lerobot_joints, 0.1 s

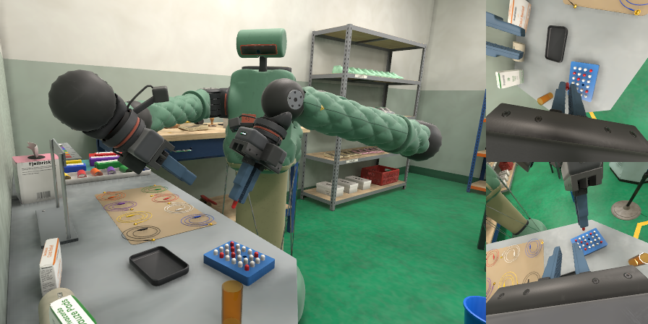R joints 84 14 -67 42 120 -111 84, 964 -48 176, -54 54 -64, 71 71 0, 22. L joints 80 32 -71 90 76 -73 105, 934 50 136, 35 -35 -87, -67 55 -50, 8. Torso joints 544. Camera 1490 143 322, -97 -15 -21, -16 99 3
{"right_j1.pos": 84.0, "right_j2.pos": 14.1, "right_j3.pos": -67.3, "right_j4.pos": 42.3, "right_j5.pos": 120.4, "right_j6.pos": -110.9, "right_j7.pos": 84.4, "right_grip.pos": 20, "left_j1.pos": 79.9, "left_j2.pos": 32.4, "left_j3.pos": -71.5, "left_j4.pos": 90.0, "left_j5.pos": 75.6, "left_j6.pos": -73.2, "left_j7.pos": 105.0, "left_grip.pos": 7, "t1.pos": 543.8}

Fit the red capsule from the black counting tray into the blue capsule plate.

{"right_j1.pos": 84.2, "right_j2.pos": 14.3, "right_j3.pos": -67.1, "right_j4.pos": 42.2, "right_j5.pos": 120.3, "right_j6.pos": -111.4, "right_j7.pos": 84.4, "right_grip.pos": 20, "left_j1.pos": 82.3, "left_j2.pos": 29.4, "left_j3.pos": -73.9, "left_j4.pos": 84.5, "left_j5.pos": 78.7, "left_j6.pos": -81.9, "left_j7.pos": 103.4, "left_grip.pos": 7, "t1.pos": 543.7}
